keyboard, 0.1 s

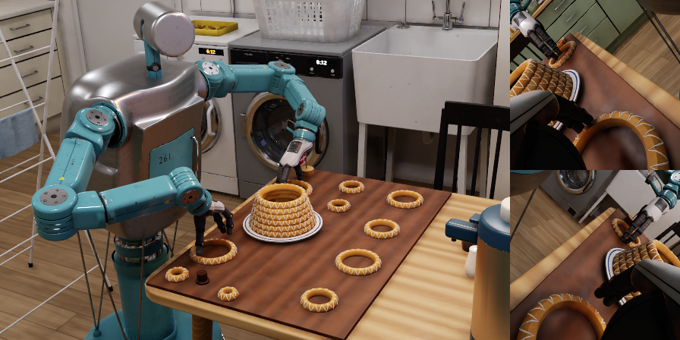R -149 834 1557, 2 100 3, 50 -3 86, 96, tips 15 -12 123, 21 105 125, 4 106 126. L 57 856 1897, -2 100 -3, 50 3 87, 96, tips 15 17 120, 21 -109 122, 4 -109 124. Base. Camera 881, -2 39 92, 100 5 0

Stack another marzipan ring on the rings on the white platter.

L> r2 x2 index 0 2 1 middle 0 2 0
